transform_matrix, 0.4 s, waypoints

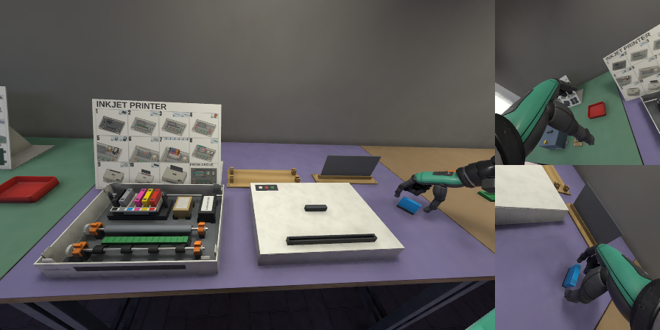R 381 -711 44, 0 2 -100, 95 32 1, 44, tips 15 6 124, 15 87 125, 6 44 74, -10 40 66, -21 39 59. L 531 395 375, 34 1 -94, -94 -1 -34, 96, tips 15 12 123, 21 -106 124, 4 -106 125, -13 -107 122, -28 -104 102. Base. Camera 170 -30 438, 77 -30 -56, -32 -94 6
right matrix: -0.323 0.947 0.002 0.381 0.946 0.323 0.017 -0.711 0.015 0.007 -1.000 0.044; gripper: 0.044; thumb: 0.015 0.006 0.124; index: 0.015 0.087 0.125; middle: 0.006 0.044 0.074; ring: -0.010 0.040 0.066; little: -0.021 0.039 0.059
left matrix: 0.014 -0.941 0.338 0.531 -1.000 -0.011 0.010 0.395 -0.006 -0.338 -0.941 0.375; gripper: 0.096; thumb: 0.015 0.012 0.123; index: 0.021 -0.106 0.124; middle: 0.004 -0.106 0.125; ring: -0.013 -0.107 0.122; little: -0.028 -0.104 0.102
base: 0.000 0.000 0.000

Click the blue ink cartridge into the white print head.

right matrix: -0.323 0.947 0.001 0.381 0.946 0.322 0.016 -0.711 0.014 0.006 -1.000 0.044; gripper: 0.035; thumb: 0.015 0.013 0.124; index: 0.015 0.081 0.125; middle: 0.006 0.044 0.073
left matrix: 0.014 -0.941 0.338 0.532 -1.000 -0.011 0.010 0.395 -0.005 -0.338 -0.941 0.375
